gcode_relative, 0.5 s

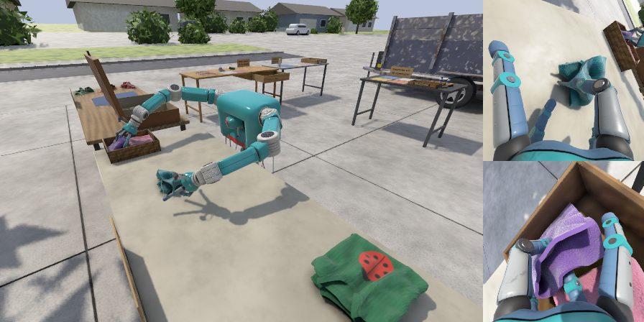R 755 -289 66, 67 -1 -74, -74 1 -67, 6, tips 0 -28 124, 75 0 122, 0 -9 121, -76 0 122. L 652 354 62, 41 -72 -56, 28 -48 83, 40, tips 0 27 124, 92 0 112, 0 -26 123, -90 0 114. Base. Camera 892 1174 640, -50 -72 -49, -82 58 -1

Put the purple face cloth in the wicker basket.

T1 G91 G1 X-8.1 Y0.1 Z-4.7 A0.2 B2.6 C0.1 S0.0
T2 G91 G1 X0.0 Y0.0 Z0.0 A0.0 B0.0 C0.0 S39.8
